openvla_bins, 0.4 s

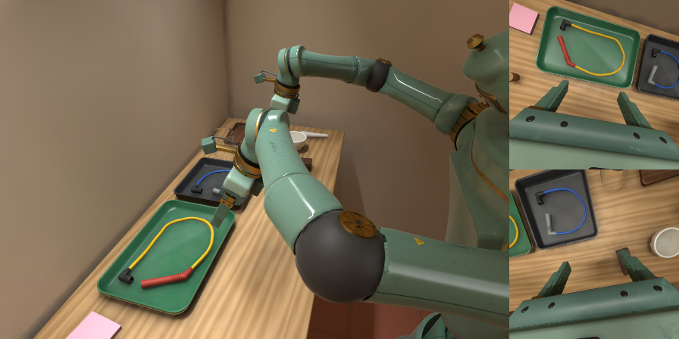R 58 -114 994, -21 78 60, 30 -53 79, 90. L -61 76 714, -40 68 61, 30 -54 79, 90. Camera 617, -1 -84 -54

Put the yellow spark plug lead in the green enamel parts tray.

128 128 128 128 128 128 209 133 128 119 125 127 128 209
